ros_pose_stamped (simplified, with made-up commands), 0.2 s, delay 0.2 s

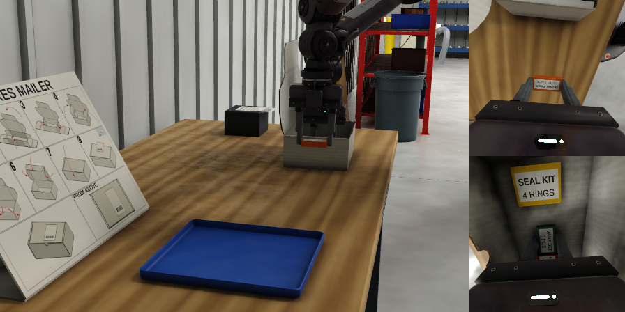R 544 -26 18, 0 0 -100, 100 8 0, 35. L 509 242 102, 0 0 -100, -100 -8 0, 55. Base. Camera 220 1622 400, 32 -92 -23, -94 -33 0
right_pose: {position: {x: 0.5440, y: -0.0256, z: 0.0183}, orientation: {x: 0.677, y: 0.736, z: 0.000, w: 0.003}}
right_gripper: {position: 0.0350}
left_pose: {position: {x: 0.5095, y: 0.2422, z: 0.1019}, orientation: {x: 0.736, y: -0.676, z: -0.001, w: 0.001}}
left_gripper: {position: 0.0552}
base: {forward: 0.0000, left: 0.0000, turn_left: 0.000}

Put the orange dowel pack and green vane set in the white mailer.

right_pose: {position: {x: 0.5440, y: -0.0258, z: 0.0183}, orientation: {x: 0.677, y: 0.736, z: 0.000, w: 0.003}}
right_gripper: {position: 0.0510}
left_pose: {position: {x: 0.5096, y: 0.2423, z: 0.1018}, orientation: {x: 0.736, y: -0.676, z: -0.001, w: 0.001}}
left_gripper: {position: 0.0471}
